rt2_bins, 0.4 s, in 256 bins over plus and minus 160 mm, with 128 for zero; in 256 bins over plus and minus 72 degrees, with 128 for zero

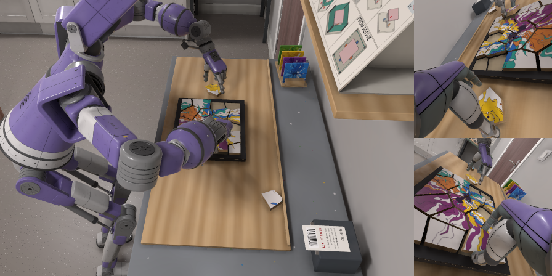R 476 -168 56, 8 14 -99, 49 86 16, 29, tips 15 16 124, 15 76 125, 6 45 63, -10 43 56. L 534 176 44, 0 0 -100, -49 87 0, 61, tips 15 5 124, 15 -99 125, 6 -43 74, -10 -40 66. Base. Camera 247 -1088 986, 14 71 -69, 98 -20 0

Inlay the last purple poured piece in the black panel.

0 128 128 126 128 128 128 218 128 128 128 128 128 128 128 128 128 128 128 128 128 128 124 128 128 128 119 128 121 128 128 134 128 128 128 128 128 128 128 128 128 128
